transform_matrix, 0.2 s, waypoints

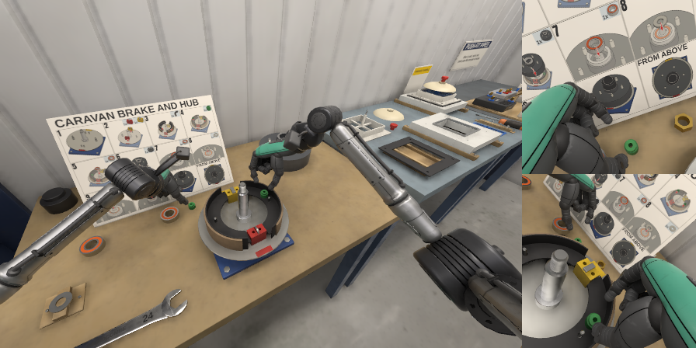R 540 -84 134, -13 13 -98, 67 74 1, 17, tips 15 24 124, 15 70 125, 7 43 74, -10 40 66, -21 40 59. L 591 148 65, 15 -31 -94, -91 -41 -1, 26, tips 15 -18 124, 16 -75 125, 6 -44 74, -10 -40 66, -21 -39 60. Base. Head -8 32. Camera 151 -13 491, 76 -12 -64, -14 -99 2
right matrix: -0.728 0.673 -0.128 0.540 0.660 0.739 0.132 -0.084 0.183 0.011 -0.983 0.134; gripper: 0.017; thumb: 0.015 0.024 0.124; index: 0.015 0.070 0.125; middle: 0.007 0.043 0.074; ring: -0.010 0.040 0.066; little: -0.021 0.040 0.059
left matrix: 0.386 -0.911 0.149 0.591 -0.855 -0.413 -0.314 0.148 0.347 -0.006 -0.938 0.065; gripper: 0.026; thumb: 0.015 -0.018 0.124; index: 0.016 -0.075 0.125; middle: 0.006 -0.044 0.074; ring: -0.010 -0.040 0.066; little: -0.021 -0.039 0.060
base: 0.000 0.000 0.000
head: -0.145 0.554

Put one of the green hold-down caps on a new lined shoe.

right matrix: -0.780 0.620 -0.090 0.539 0.615 0.785 0.079 -0.080 0.120 0.006 -0.993 0.128; gripper: 0.018; little: -0.021 0.039 0.060
left matrix: 0.386 -0.911 0.149 0.591 -0.855 -0.413 -0.314 0.148 0.347 -0.006 -0.938 0.064; middle: 0.007 -0.044 0.074
